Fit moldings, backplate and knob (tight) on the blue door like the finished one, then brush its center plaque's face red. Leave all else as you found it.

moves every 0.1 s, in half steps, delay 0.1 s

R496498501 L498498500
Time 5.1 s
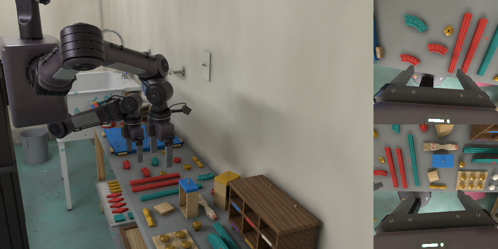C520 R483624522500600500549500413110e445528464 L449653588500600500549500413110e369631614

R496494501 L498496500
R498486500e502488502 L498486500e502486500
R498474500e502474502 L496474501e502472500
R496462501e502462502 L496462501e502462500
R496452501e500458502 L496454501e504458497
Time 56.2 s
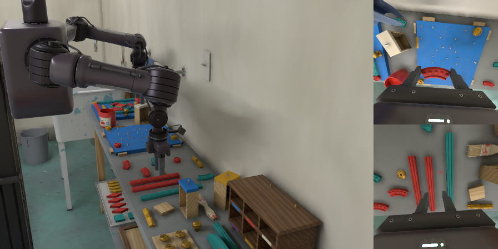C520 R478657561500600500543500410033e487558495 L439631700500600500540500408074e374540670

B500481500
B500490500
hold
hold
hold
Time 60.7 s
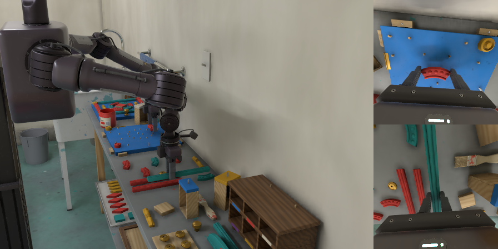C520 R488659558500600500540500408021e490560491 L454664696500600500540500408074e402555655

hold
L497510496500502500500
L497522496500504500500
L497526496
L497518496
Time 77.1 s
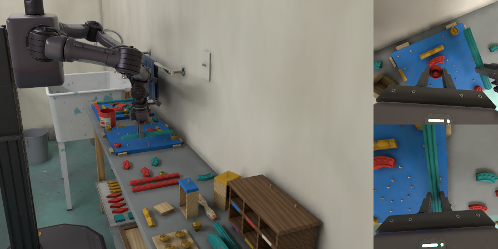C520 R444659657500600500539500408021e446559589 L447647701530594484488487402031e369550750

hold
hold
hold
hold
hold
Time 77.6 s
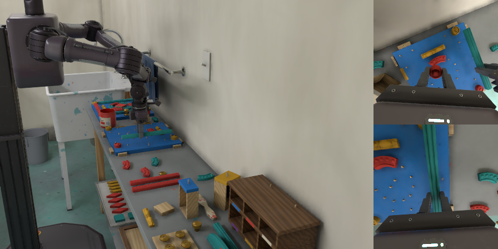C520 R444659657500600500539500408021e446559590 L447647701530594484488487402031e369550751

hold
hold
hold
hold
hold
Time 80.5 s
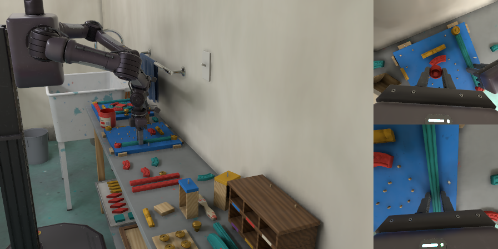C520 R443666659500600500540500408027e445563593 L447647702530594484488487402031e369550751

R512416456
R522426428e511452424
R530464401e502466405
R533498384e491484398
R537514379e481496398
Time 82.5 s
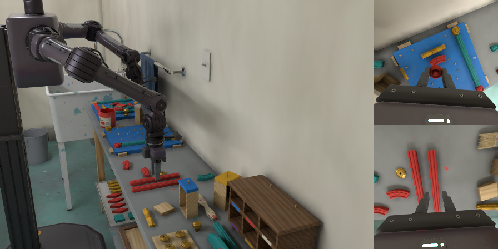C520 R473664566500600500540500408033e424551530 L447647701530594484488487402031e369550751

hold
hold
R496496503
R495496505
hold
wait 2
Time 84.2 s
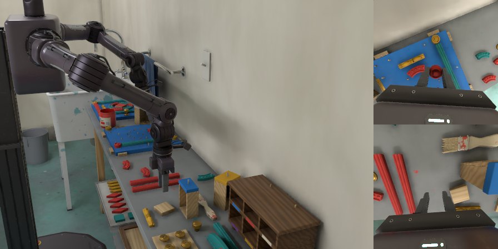C520 R482664546500600500541500409033e433551510 L455647681530594485489488401031e377550731

hold
hold
hold
hold
hold
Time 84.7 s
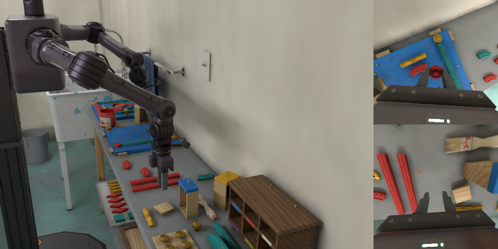C520 R482664547500600500541500409033e433551510 L455647682530594485489487401031e377550731

hold
hold
R498474500
R498450498
R499432496
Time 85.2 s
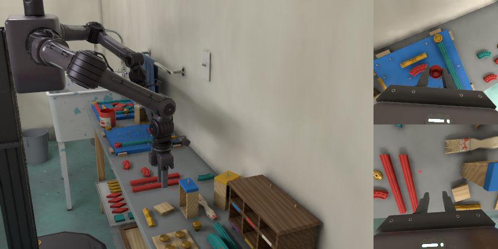C520 R481658547500600500541500409033e431549509 L455647682530594484489487401031e377550731

R501424494
R501432496
R501450496
R500474498
R500490500
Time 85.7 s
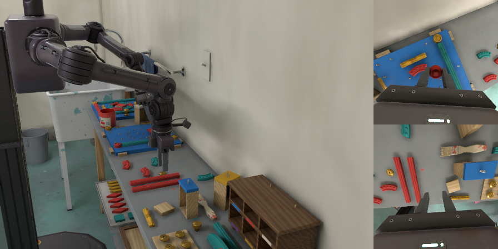C520 R482643546500600500541500409033e427546505 L455647682530594484489487401031e377550731

hold
hold
B500499500
R496498501 B500492500
L498498500 B499479500
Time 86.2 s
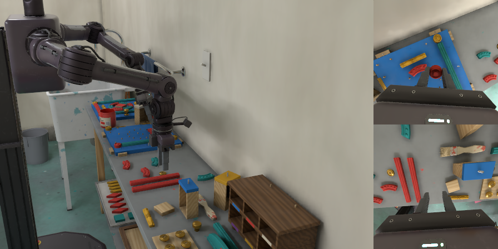C520 R483643546500600500541500409033e427546505 L455647682530594484489487401031e377550731

B499467499
B498458499
B498455499
B499459500
B499469500
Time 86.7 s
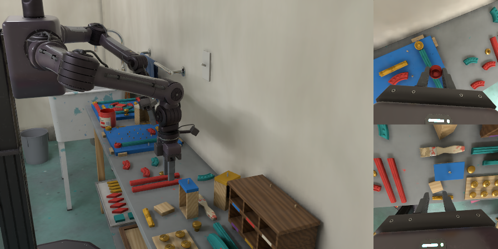C520 R490644526500600500540500409033e433546488 L463647662530594485488488401031e384550714

B499483500
hold
hold
hold
hold
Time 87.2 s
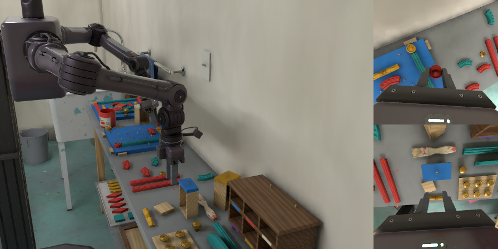C520 R491643522500600499541499409033e437546480 L464647658530594484489487402031e386550706

hold
hold
hold
hold
hold
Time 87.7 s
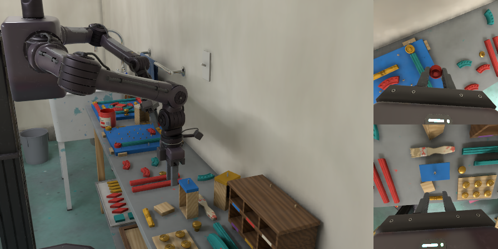C520 R492643520500600500540500409033e437546480 L465647657530594484488487401031e387550706

hold
L486502530504500497500
L473508563509500493500
R496498501 L461512593513498490500
L454514610515498490500e430494533
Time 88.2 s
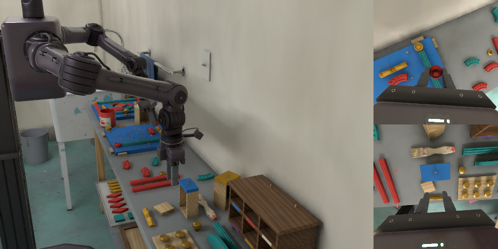C520 R492643520500600500540500409033e437546480 L460649669534593490489494401031e378550711

L451516617516500487500e426490529
L454514614516500487500
L454514612517500489500
L452516614517500489500
L452516614518500487500
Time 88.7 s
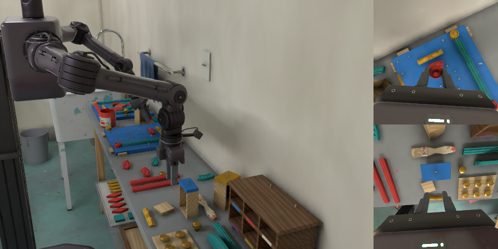C520 R492643520500600500540500409033e437546480 L447653701544590504489510401031e356549717

L455514608516500487500e438500505
L463510588513502490500e458494502
L474506567509502493500
L485502535506500497500
hold
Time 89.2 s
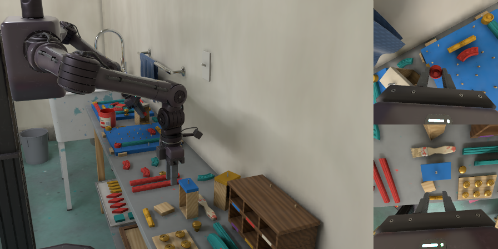C520 R492643521500600500540500409033e437547480 L439656722551585513489521403031e344549718

hold
hold
hold
Le494512499
Le490522498
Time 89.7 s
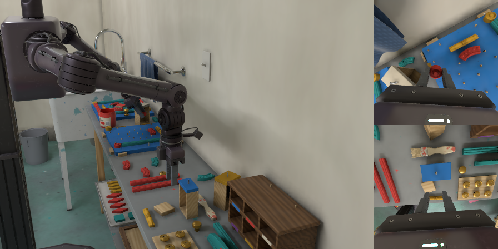C520 R492643521500600500540500409033e437546480 L439656722551585513489522403031e343550718

Le488522498
Le491522497
Le489524496
Le489524496
Le491524495
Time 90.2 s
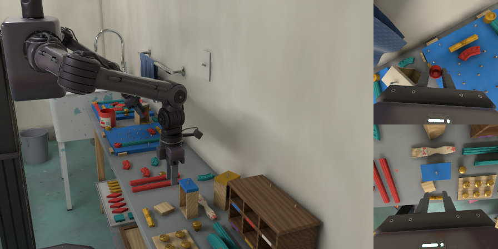C520 R492643521500600500540500409033e437546480 L439656722551585513489522403031e339556717

Le491522495
Le495522495
Le491526493
Le491526493
Le493526493
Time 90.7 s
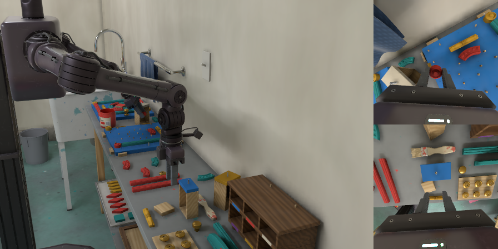C520 R492643521500600500540500409033e437547480 L439656722551585513489522403031e336562715

Le493528491
Le493526491
Le492530489
Le492534487
Le492536485
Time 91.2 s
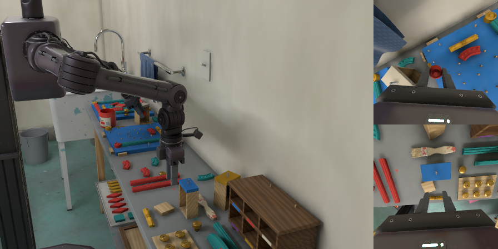C520 R492643521500600500540500409033e437546480 L439656722551585513489522403031e332569712

L500498500e491538483
Le493540481
Le493544479
Le494548475
Le495552468
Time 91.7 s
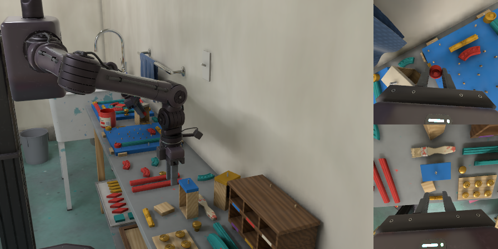C520 R492643521500600500540500409033e437547480 L439656722551585513489522403031e330580707

Le497554464
Le500556462
Le504558457
Le509558452
L498500500e512548458
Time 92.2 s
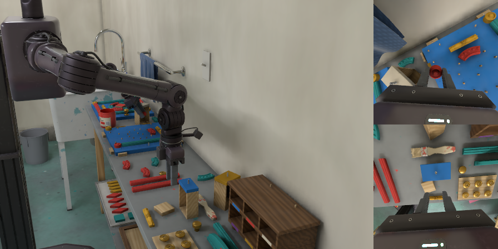C520 R492643521500600500540500409033e437546480 L439656722551585513489522403031e329595696

Le509526476
hold
hold
L473496482500500488500
L446492464501500478500e404492466
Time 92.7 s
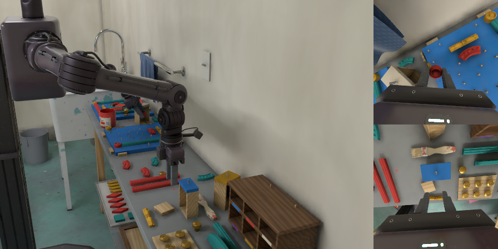C520 R492643521500600500540500409033e437546480 L439656721552584513490522403031e330598693

L428488450502500471500e390506423
L421486447501500467500e395520380
L434490463502486475500e422518384
L463498485499464492500e468518418
L505508507492452511500e529536463
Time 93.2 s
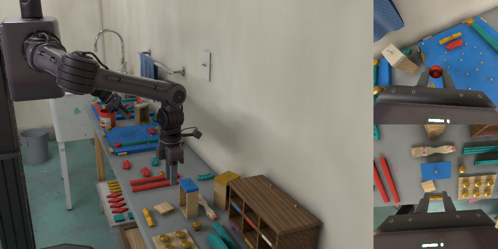C520 R491643520500600500540500409033e437547480 L421653710568571519502524403031e303600671

L543516528484448527500
L565516543477448534500
L570514546475450534500
L567510545472450532500
L571508540468452529500
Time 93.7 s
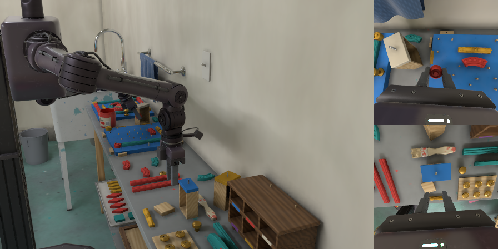C520 R492643521500600500540500409033e437546480 L437658721530591529548512413031e342615669

L574506535466452527500
L574506533465454523500
L568506532466458519500e630432541
L555504528472466514500
L535502521481476509500
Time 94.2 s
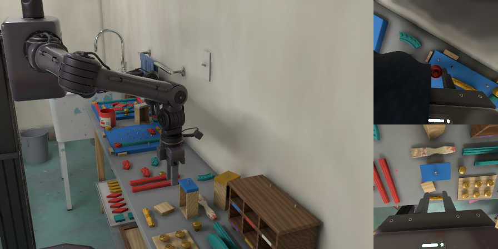C520 R492643521500600500540500409033e437546480 L455660728503600506575501434031e377605674

L514498512492488503500
L499498504
hold
hold
hold
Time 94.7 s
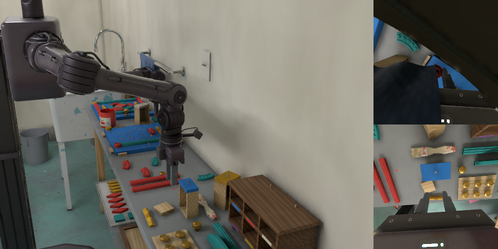C520 R492643520500600500540500409033e437546480 L458660730500600500580500440031e386597679

hold
hold
L496500503
hold
hold
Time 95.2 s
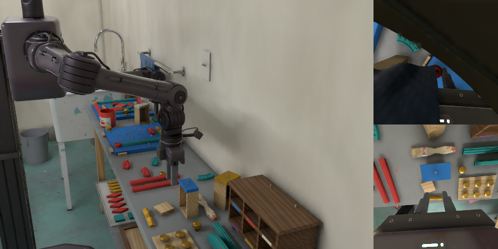C520 R492643520500600500540500409033e437546480 L459661731500600500580500440031e386597679

L498498498
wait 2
L496502501
L496524501
L496544501
L498542500
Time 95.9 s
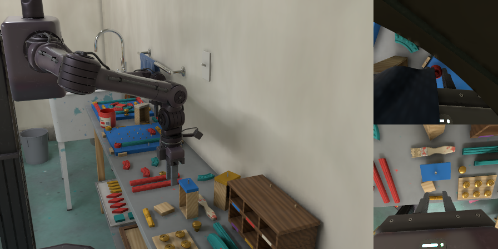C520 R492643520500600500540500409033e437546480 L458666730500600500580500440031e386596680

L498528500
L496512501
hold
L496502501498500500500
hold
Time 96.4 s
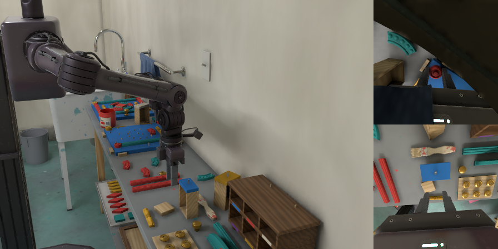C520 R492643520500600500540500409033e437546480 L459670731500600500580500440031e386596681

hold
hold
hold
hold
hold
L496500501
hold
hold
hold
hold
L496498501
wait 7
L496498501500500500510
L496498501500500500507
hold
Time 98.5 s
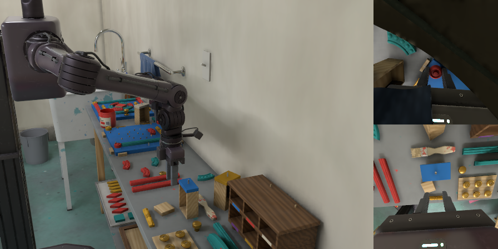C520 R492643520500600500540500409033e437546480 L459670731500600499580500440031e387595681

hold
L497492496
L495470491502500498500
L487452480501502496540
L471458452501504492540
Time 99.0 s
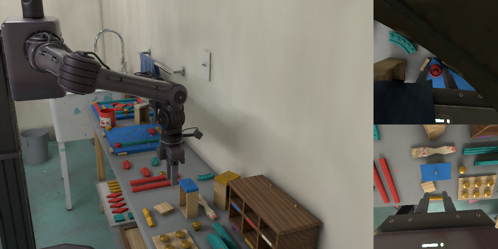C520 R492643521500600500540500409033e437546480 L458665730501600500580499440038e384600677

L454474424502504490540
L442482410502506488540
L437482406502506488534
L434484409504506487500
L433484417506508487500
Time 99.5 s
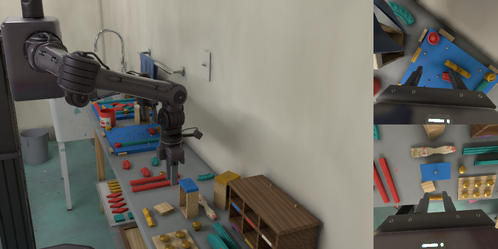C520 R492643520500600500540500409033e437546480 L446659711511599503577493437075e371614656

L426484465511518492500e450516435
L420482522518526499500e466508475
L430486571521528503500
L446490599521530505500
L454488612523530507500
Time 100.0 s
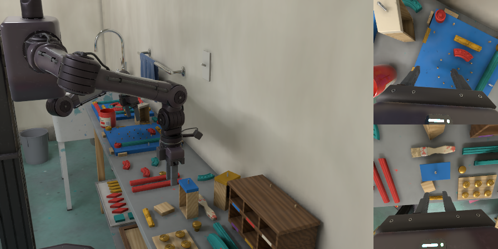C520 R492643520500600500540500409033e437547480 L427654708518598514564499423080e358619643

L454488612525528504500
L453488608525528502500
L455486602523528503500
L462488586518522501500e452482570
L473492565514516500500
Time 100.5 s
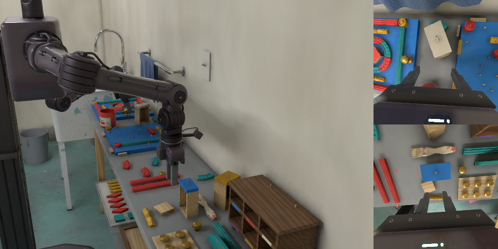C520 R492643520500600500540500409033e437546480 L414651740520593531539522410080e347616664

L485496535508510499500
hold
hold
L498498498
hold
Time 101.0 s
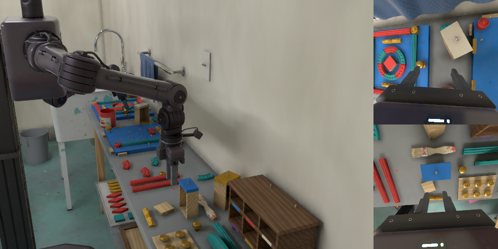C520 R492643520500600500540500409033e437546480 L412650746522591534533526409080e343615668

B500502500
B500511500
B500524500
B501537501
B501548501
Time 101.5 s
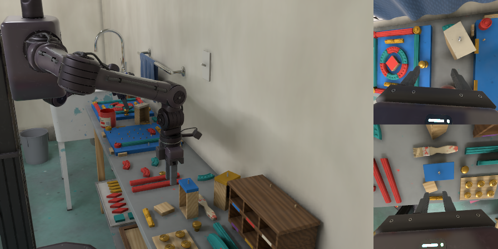C520 R490644526500600500540501408033e433546489 L409649751522591535533527409080e340615677

B501555501
L498500502 B500558501
B500556501
B501550501
B501542501
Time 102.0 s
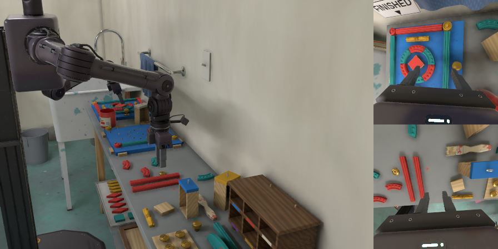C520 R479643553500600500541500409033e424546512 L397651779522591534534526409080e330615699

B500531501
B500518500
hold
hold
hold
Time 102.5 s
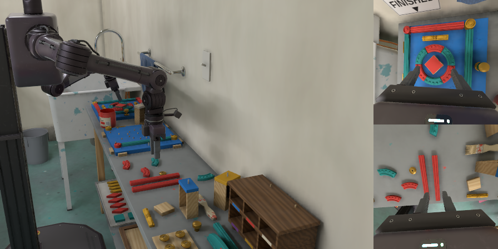C520 R473643567500600500541500409033e419546525 L391650792522591534534526409080e324615712

hold
hold
hold
hold
hold
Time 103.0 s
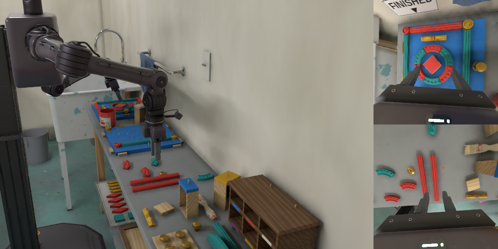C520 R473643566500600500541500409033e419546525 L392650792522591534534526409080e324615713

hold
hold
R496528499
R494560499
R494580499
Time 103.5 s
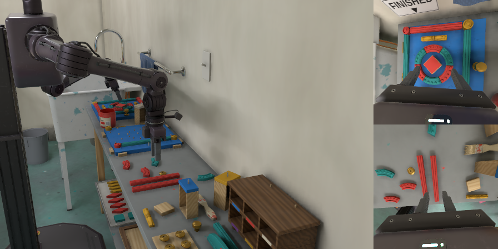C520 R473648566500600500541500409033e420548526 L392650791522591534534526409080e324615713

R494586499500502500500
R493588497
R493582497
R494562499
R496540501502500498467
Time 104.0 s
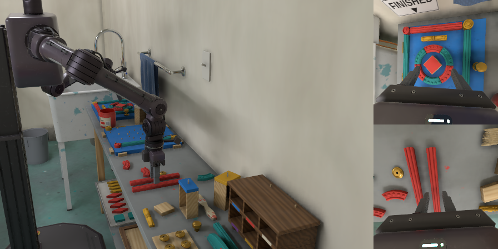C520 R472669565499600500540500408033e425554531 L392650791522591534534526409080e324615713

R498518500
R498504500
hold
hold
R498502500
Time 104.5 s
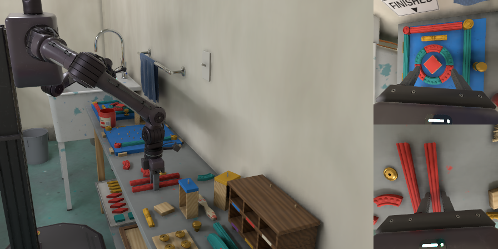C520 R472675565500600500540500408021e426556533 L392650792522591534534526409080e324615713

R498496500
R496468503e497482492
R493436509500496500500 Le500498502
R475426538500484500500
R456436569500472500500
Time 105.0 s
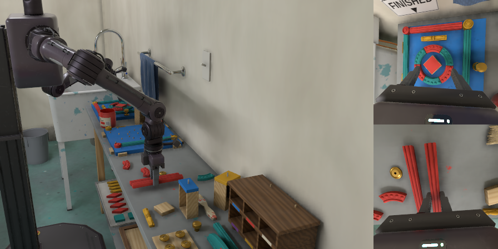C520 R471666567500600500543500410021e424551530 L392650791522591534534526410080e324615712

R443460593498462500500
R439482604498456500500
R435494609500454500500
R433496607502456502500
R433494605500456502500
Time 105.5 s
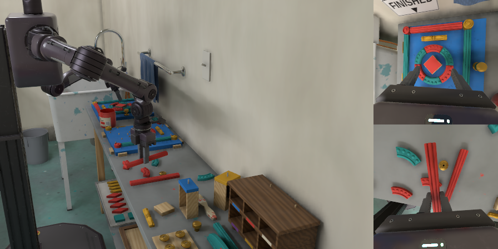C520 R455659594500600500574500432021e430552537 L392650792522591534534526409080e324615713

R435492607500454500500e551508573
R435494607500454500500e551510587
R437494606500456500500e546514592
R435494607502456500500e540512603
R435492605502456500500
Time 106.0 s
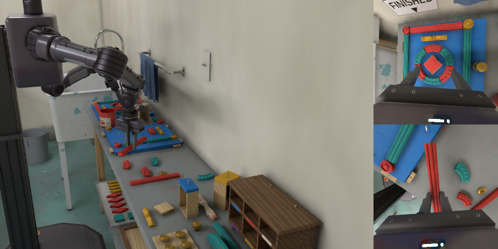C520 R438657624500600500595500470021e443555561 L392650792522591534534526409080e324615712

R435492605500456500500
R435494605500456500500
R435494607502454500500
R437494604502454500500e492504624
R437494604500456500500
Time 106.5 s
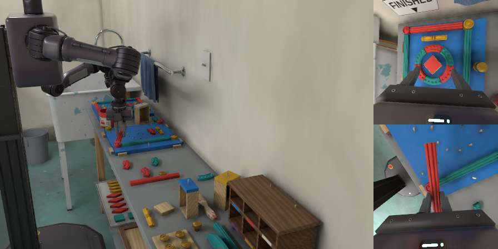C520 R420656654500600500599500513021e446559594 L392650792522591534534526409080e324615712

R440496598500458500500
R456514569502470500500
R475534536502484500500
R491526509
hold
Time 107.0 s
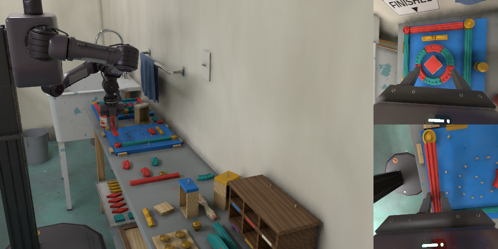C520 R409659673500600500592500539021e440562613 L392650792522591534534526409080e324616712

R499500496
R498500498
B500499500
B500490500
B500475499
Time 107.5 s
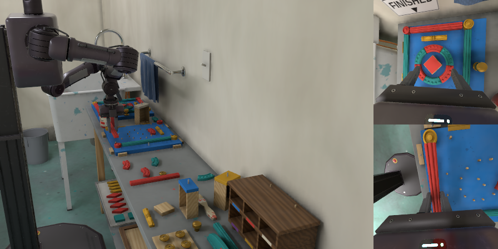C520 R409661673500600500592500539021e440562612 L392651792522591534534526409080e325615711

B500461498
B499454498
B499456498
B500467498
B500485499
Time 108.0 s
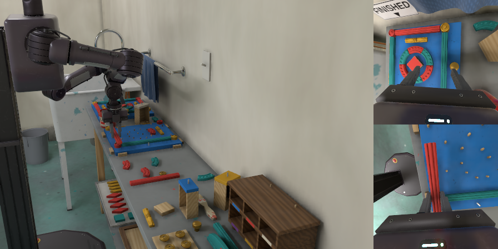C520 R418660651500600501592500539021e449562591 L402649770522591535533527409080e334616691

hold
hold
hold
hold
hold
